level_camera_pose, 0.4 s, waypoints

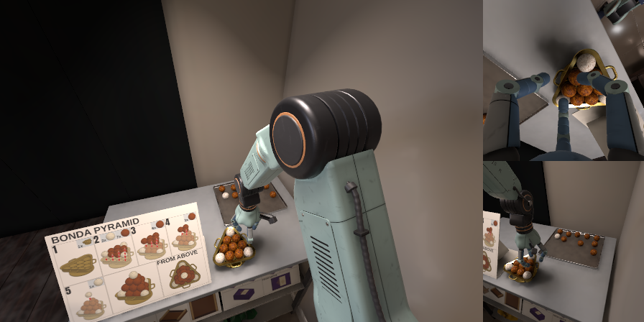R 23 636 411, 0 100 -1, -79 0 -61, 48, tips 0 -32 146, 28 16 146, -28 16 147. Base. Camera 739, 0 59 81, 100 0 0
R506659353500600499421500439048t500500500i500500500m500500500 B500500500

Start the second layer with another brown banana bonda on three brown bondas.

R525661388500600500405500468047t500501500
